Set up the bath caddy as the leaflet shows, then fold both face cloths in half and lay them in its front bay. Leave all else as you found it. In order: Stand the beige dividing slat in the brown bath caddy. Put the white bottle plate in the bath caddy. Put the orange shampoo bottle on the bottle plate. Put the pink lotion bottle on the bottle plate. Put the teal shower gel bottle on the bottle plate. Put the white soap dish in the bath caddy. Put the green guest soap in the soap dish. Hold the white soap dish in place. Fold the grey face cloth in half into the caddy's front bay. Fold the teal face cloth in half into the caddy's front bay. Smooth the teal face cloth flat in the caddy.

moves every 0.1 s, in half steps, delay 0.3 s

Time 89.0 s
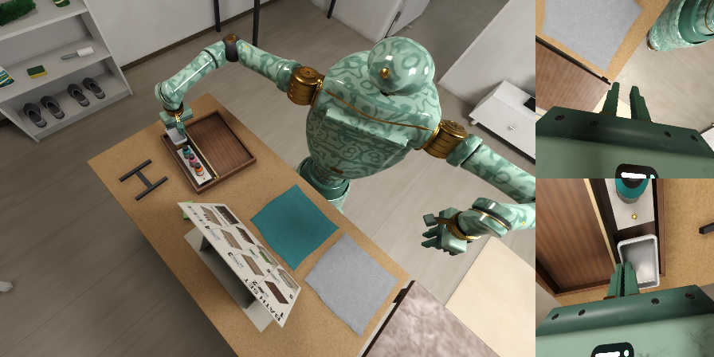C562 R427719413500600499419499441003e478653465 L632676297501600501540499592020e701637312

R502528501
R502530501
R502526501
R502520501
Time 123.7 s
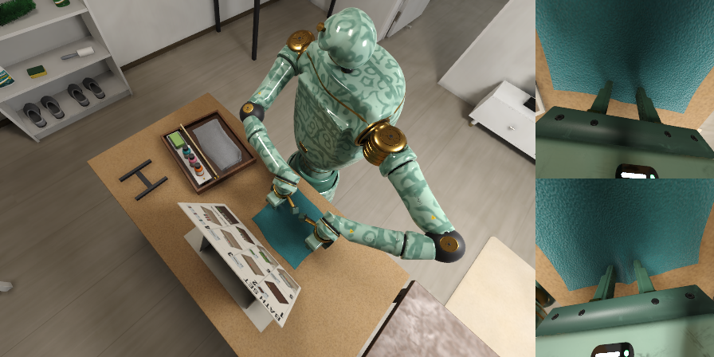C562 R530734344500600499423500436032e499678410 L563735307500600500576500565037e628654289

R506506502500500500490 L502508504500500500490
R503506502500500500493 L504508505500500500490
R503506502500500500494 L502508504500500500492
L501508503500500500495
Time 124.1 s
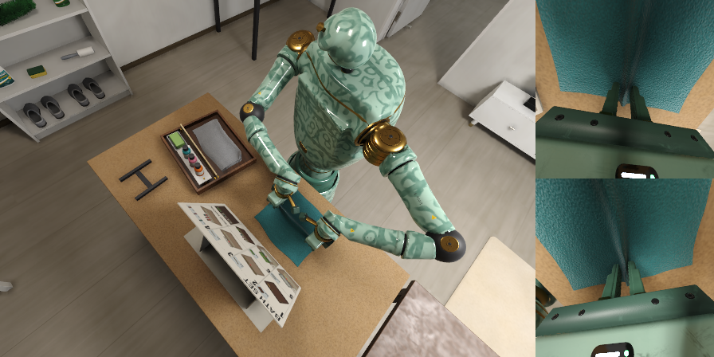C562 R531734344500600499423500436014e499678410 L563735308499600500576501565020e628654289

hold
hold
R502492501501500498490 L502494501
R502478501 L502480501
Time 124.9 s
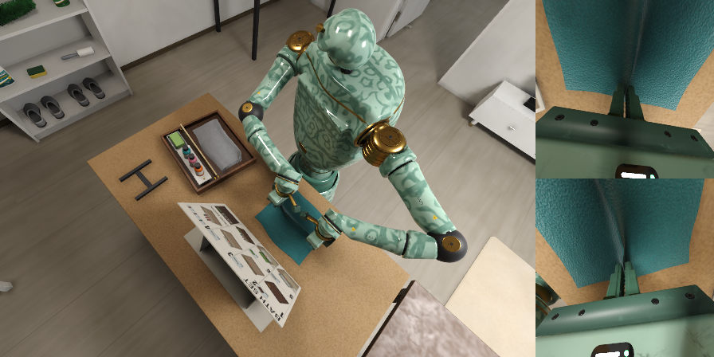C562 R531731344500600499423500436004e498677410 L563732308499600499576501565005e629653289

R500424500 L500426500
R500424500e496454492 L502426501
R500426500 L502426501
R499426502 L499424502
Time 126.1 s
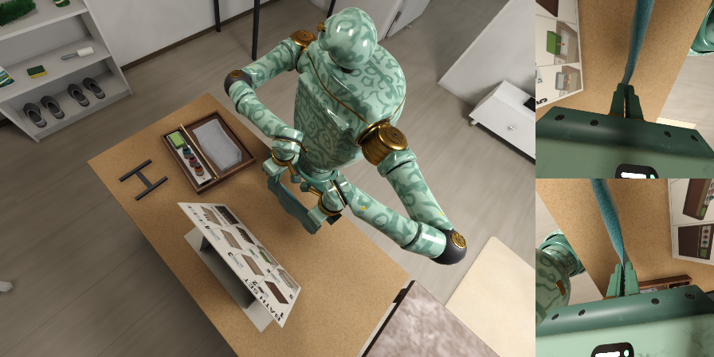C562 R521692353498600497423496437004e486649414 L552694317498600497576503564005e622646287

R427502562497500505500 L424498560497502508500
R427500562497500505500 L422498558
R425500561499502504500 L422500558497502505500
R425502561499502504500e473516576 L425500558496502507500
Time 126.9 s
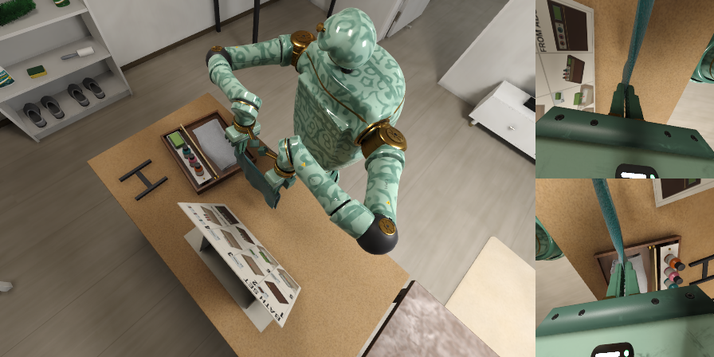C562 R487692381492599492422488439004e466655452 L517693344491599492577512562005e568636292

R427500559497502505500e499522574 L424498560
R427500559496502507500e504526570 L424498560498502506500
R428498560496502507500e506520569 L423498557497502508500
R428498560497502505500e509516566 L423498557497502508500
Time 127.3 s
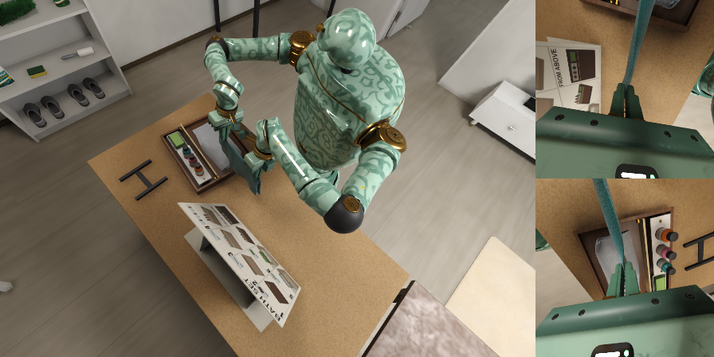C562 R470692394488599490422484440004e465658469 L501693357488599489578516561005e550634304

R425498561497502505500e512516561 L422498558496502507500
R425500561498502506500e514516555 L422498558496502507500
R428500560498502506500 L425498558497502508500
R433498556496502507500 L427498555497502508500
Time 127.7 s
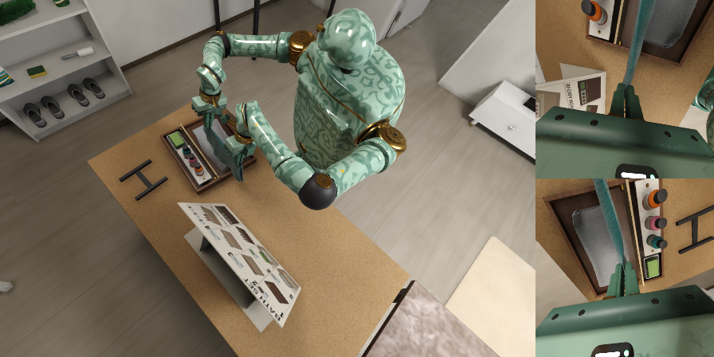C562 R454692407485598487422480441004e467662483 L484693370485598487578520560005e537635319

R448498545 L443498541496502507500
R465498530 L462498528
R484498513 L481500511
R495498504501502503500 L494500501
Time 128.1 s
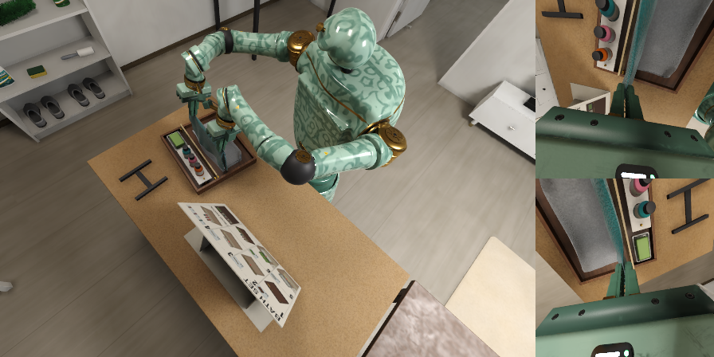C562 R441692418482597485422476442004e469664491 L471693381482597485578523559005e529636332

hold
R503498499499500502500 L500498500499500502500
hold
hold
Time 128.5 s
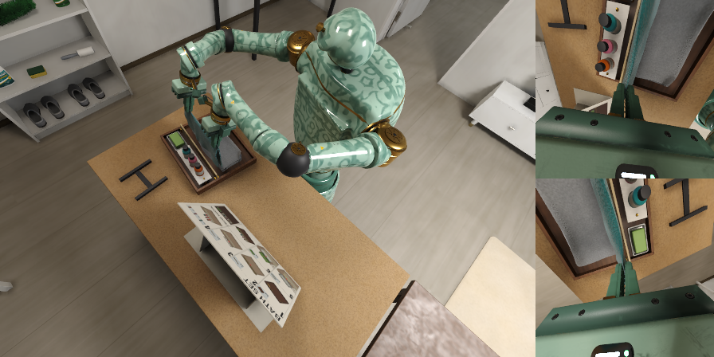C562 R438692421481597485422476443004e470664494 L467693383480597485577525558005e527637338

hold
hold
hold
hold
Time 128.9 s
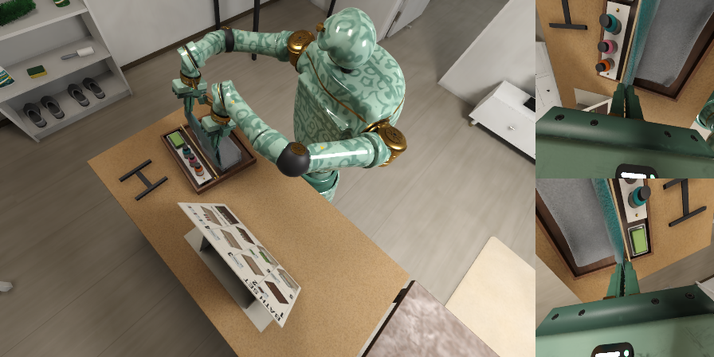C562 R438692421481597485422475443004e470665494 L467693383480597485577525558005e527637338

hold
hold
hold
hold
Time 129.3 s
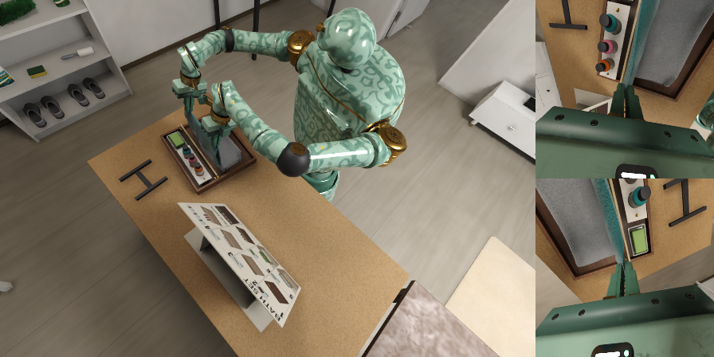C562 R438692421481597485422475443004e470665494 L467693383480597485577525558005e527637338

hold
hold
hold
hold
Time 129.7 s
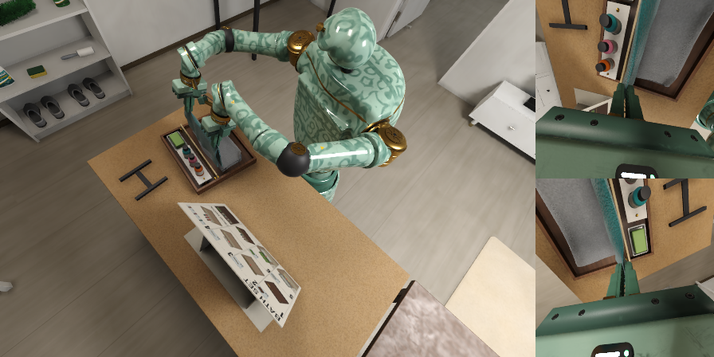C562 R438692421481597485422475443004e470665494 L467693383480597485577525558005e527637338

hold
R498512499 L502514501501498503500
R497526498501498503500 L500528500
R498536499 L500538500
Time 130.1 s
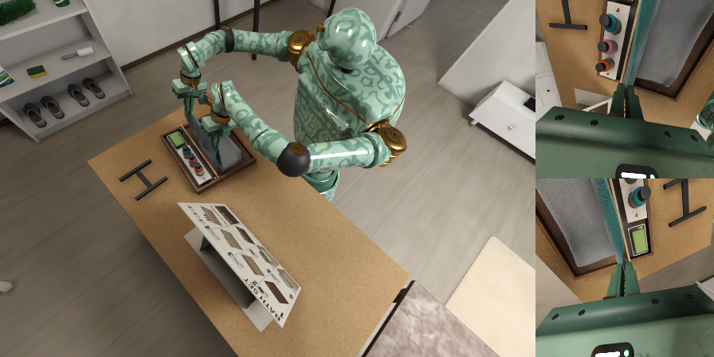C562 R438692421481597485422475443004e470665494 L467693383480597485577525558005e527637338

R503540502 L503542502
R512538511 L512538511
R520532516 L520532516
R527528521 L528530519500500500500
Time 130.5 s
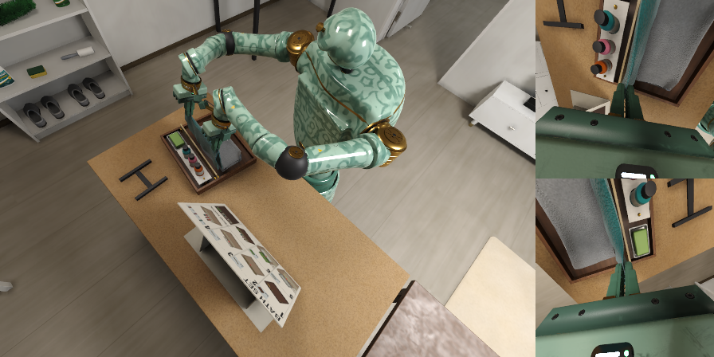C562 R437698421480597485422475442004e471668494 L467700383479597485577526559005e527641337

R530528523 L530528520
R533530522 L530530523e499520502
R532532524 L532534524
R532534524 L532534524
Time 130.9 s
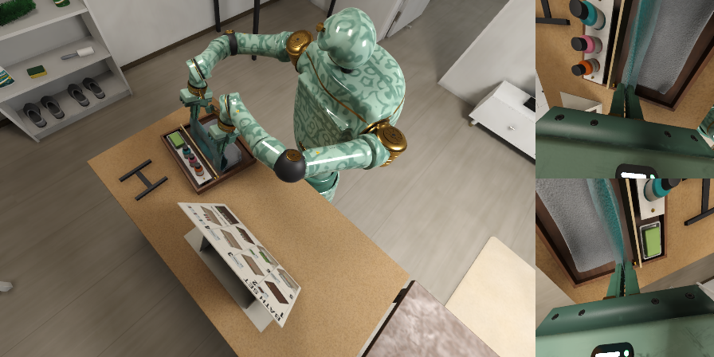C562 R442706424480597485423475442004e474671499 L472707387479597485576526559005e526645337

R532536524e521514526 L532536524
R532536524 L532538524
R532536524 L532538524
R532536524 L532536524
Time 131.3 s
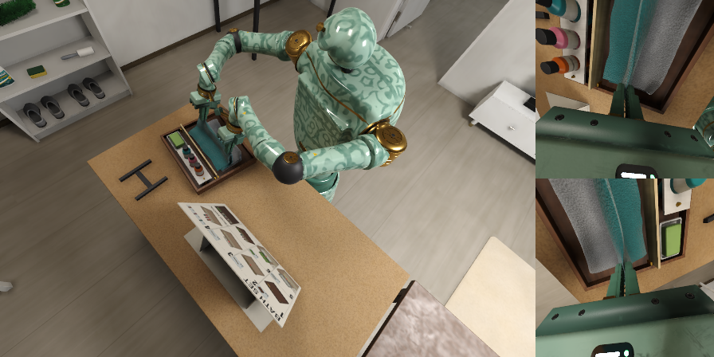C562 R449713429480597485422475442004e478673506 L478715392479597485576526559005e526649338

R530536523 L530534523
R527530518 L527532521
R520522513 L520524516
R512512508 L512512508
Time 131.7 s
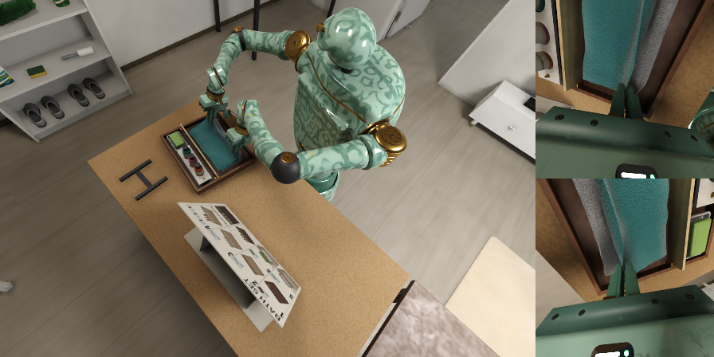C562 R456722435480597485422475442004e483675513 L485723397479597485576526559005e525653340

hold
hold
hold
R502498501501500498520 L500498500500500500520
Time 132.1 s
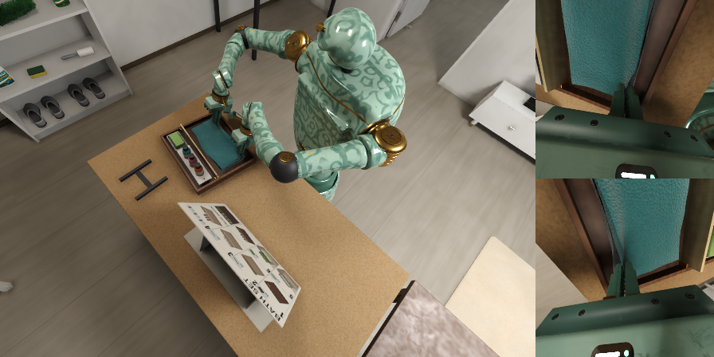C562 R459726437480597485422475442004e486675516 L489727400479597485576526559005e525655342

R502494501 L502494501
R503484502 L503482502
R507470504 L507472504
R507460504 L507460504501500498500
R505452503502500497500 L507452504503500495500
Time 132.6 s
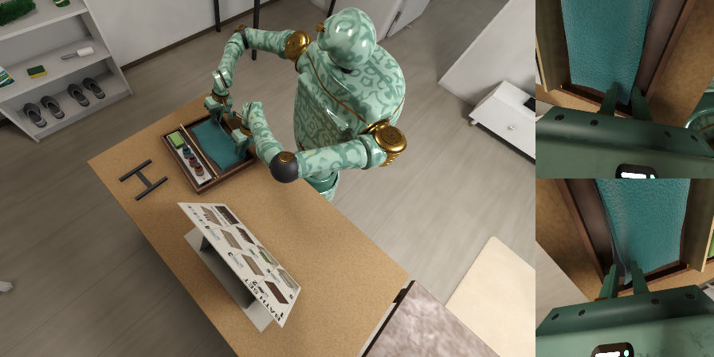C562 R459726437481597485422476442024e486675516 L489727400479597485576526559025e525655342

R502442501509500490500 L502442501509500490500
R498434496514500483526 L498434496514500483526
R494428494516500480500 L496428495515500478500
R496430495515500478500 L497432498513500480500
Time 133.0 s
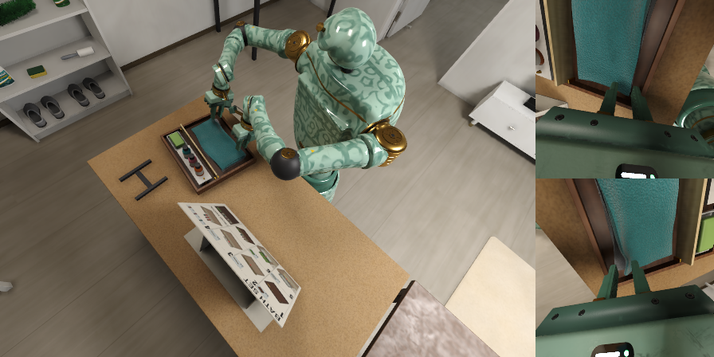C562 R460717438481597486422476442024e485671517 L490719401481597486577524559025e525649341

R497446498511500483500 L497448498510500485500
R497466498508500491500 L498466499507498490500
R499482497503500495500 L501482498503498495500
R500494500501500498500 L500494500501500498500
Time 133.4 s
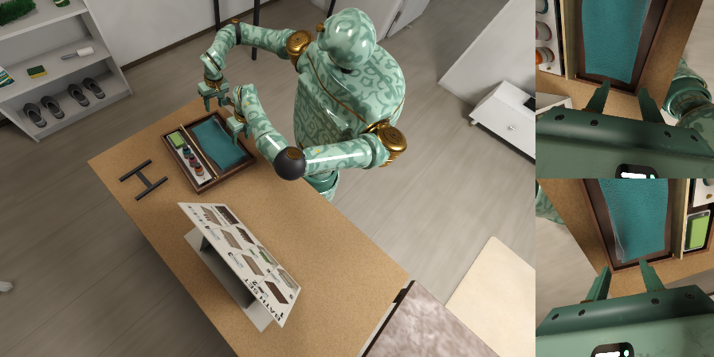C562 R459703437495600496420494440050e477665509 L489704400494600496579507561051e526642338

R502500501
L502500501
R501500498500500500464
R497514498
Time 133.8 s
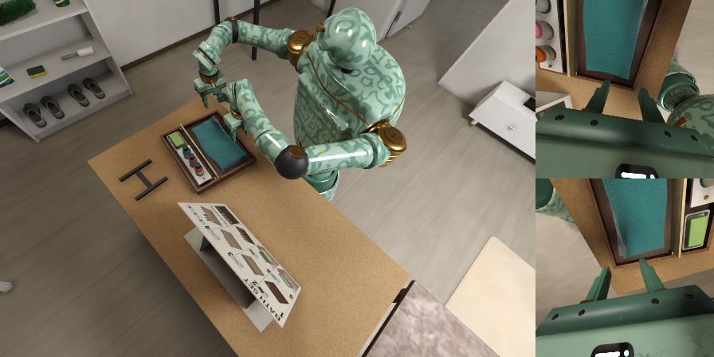C562 R459698437500600500420500440050e475662506 L489699400499600499579501561051e527640338

R491530496
R484552492
R479570488
R480572491
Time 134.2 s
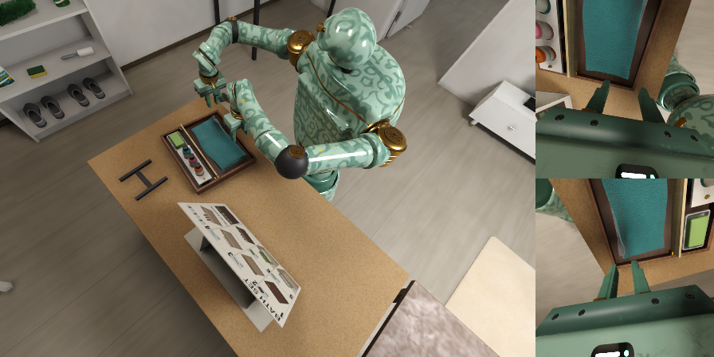C562 R459699437500600500420500440014e475662506 L489699400499600499579501561051e527640338

R484566494
R491556499e511540495
R499546502
R509534508
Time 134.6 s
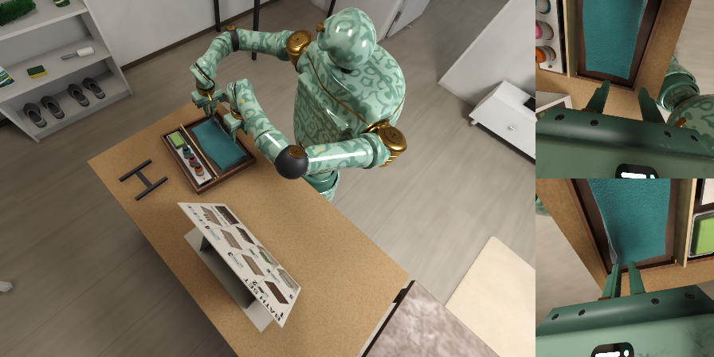C562 R454713435500600500420500440014e476670503 L489700400499600499579501561051e527640338

R517520514
R520512516
R519510515
R517512511
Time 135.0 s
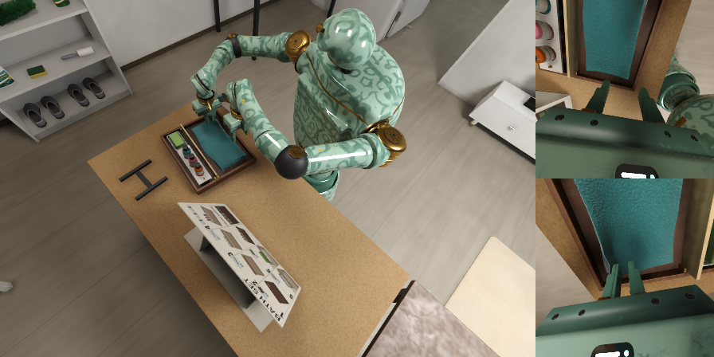C562 R454724435500600500420500440014e478677504 L489700400499600499579501561051e527640338

R512510508
R507496504
R502478501
R500462500
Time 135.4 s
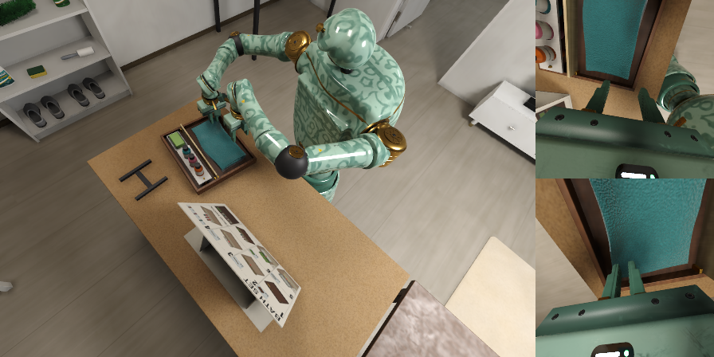C562 R458727438500600500420499440014e480677507 L489699400499600499579501561051e527640338

R501450498
R504434498
R505422496
R503420495
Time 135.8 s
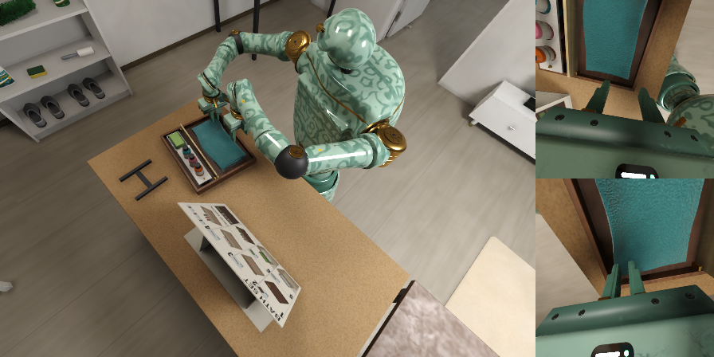C562 R458723439500600499420499440014e480675508 L489700400499600499579501561051e527640338

R503424495501500498536
R502442497
R502464497
R501482498
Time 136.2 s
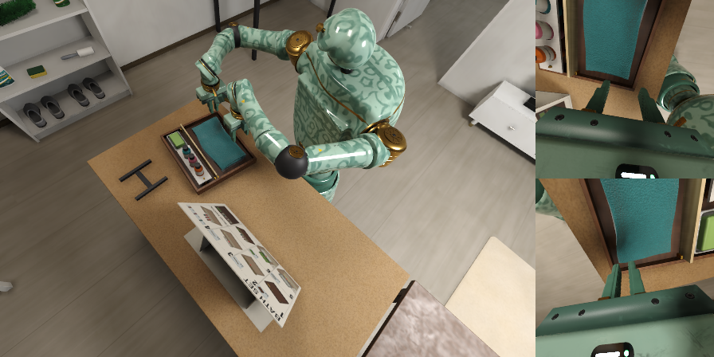C562 R459707438499600500420499440014e477667507 L489699400499600499579501561051e527640338

hold
hold
hold
hold
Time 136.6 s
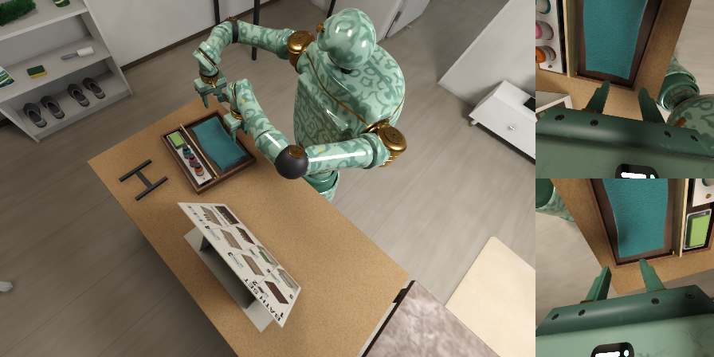C562 R459698437500600500420500440050e475662506 L489700400499600499579501561051e527640338

hold
hold
hold
R503498502
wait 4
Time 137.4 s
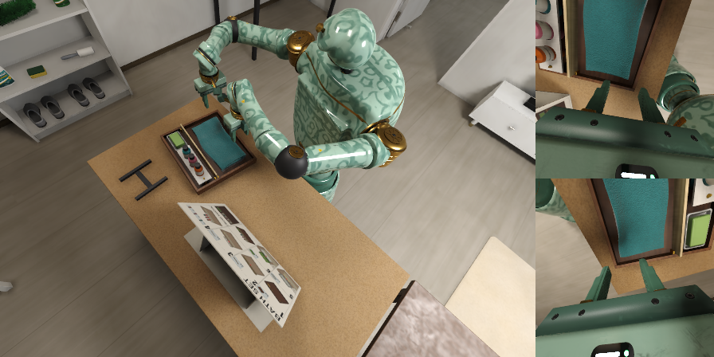C562 R459698438500600500420500440050e475661506 L489699400499600499579501561051e527640338

hold
hold
hold
hold
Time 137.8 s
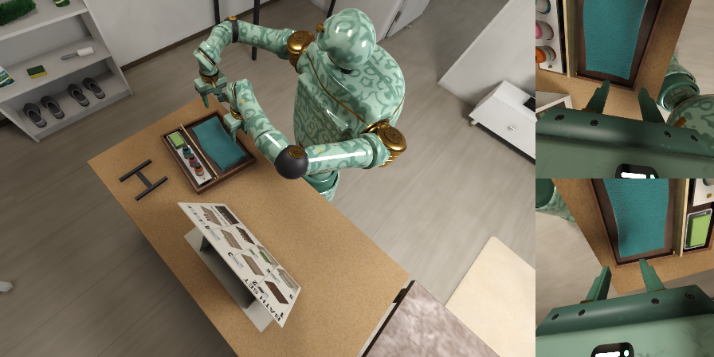C562 R459698438500600500420500440050e475661506 L489699400499600499579501561051e527640338

hold
hold
hold
hold
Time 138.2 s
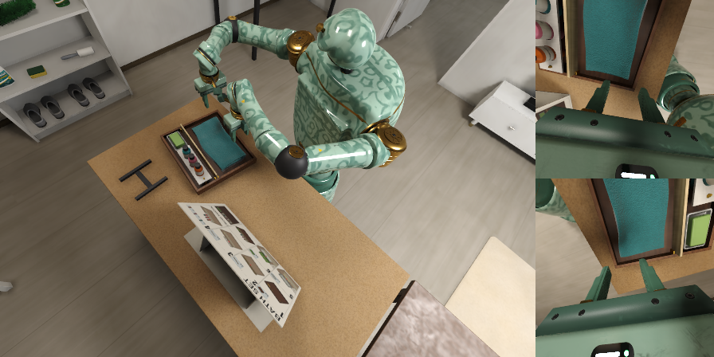C562 R459698438500600500420500440050e475661506 L489699400499600499579501561051e527640338

done
